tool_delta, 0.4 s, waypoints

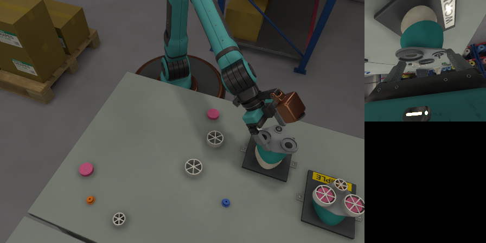R 293 764 515, 57 71 -41, 58 0 81, 105. Camera 884, 0 80 59, 100 0 0

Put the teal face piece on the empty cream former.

R513500513500500500490
